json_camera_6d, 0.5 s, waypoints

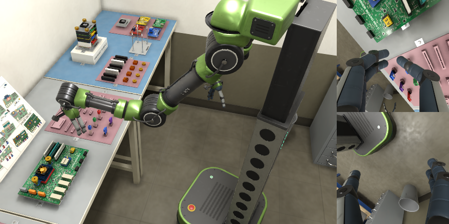R 307 -67 1972, 10 89 45, -45 -37 81, 126, tips 0 -75 146, 12 74 147, -12 74 147. L -399 81 1394, 16 79 59, -60 -39 70, 15, tips 0 16 144, 12 -16 146, -12 -16 146. Base. Camera 2000, 2 -72 -70
{"right": {"position": [0.307, -0.067, 1.972], "rotation": [-0.885, 0.285, -0.367, -0.455, -0.366, 0.812], "gripper": 0.126, "thumb": [0.000, -0.075, 0.146], "index": [0.012, 0.074, 0.147], "middle": [-0.012, 0.074, 0.147]}, "left": {"position": [-0.399, 0.081, 1.394], "rotation": [-0.786, 0.462, -0.410, -0.597, -0.395, 0.699], "gripper": 0.015, "thumb": [0.000, 0.016, 0.144], "index": [0.012, -0.016, 0.146], "middle": [-0.012, -0.016, 0.146]}, "base": [0.000, 0.000, 0.000]}

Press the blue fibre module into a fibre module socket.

{"right": {"position": [0.307, -0.067, 1.972], "rotation": [-0.884, 0.289, -0.368, -0.457, -0.373, 0.807], "gripper": 0.126, "thumb": [0.000, -0.075, 0.146], "index": [0.012, 0.074, 0.147], "middle": [-0.012, 0.074, 0.147]}, "left": {"position": [-0.371, 0.047, 1.469], "rotation": [-0.954, 0.278, -0.108, -0.234, -0.475, 0.848], "gripper": 0.023, "thumb": [0.000, 0.021, 0.145], "index": [0.012, -0.020, 0.147], "middle": [-0.012, -0.020, 0.147]}, "base": [0.000, 0.000, 0.000]}
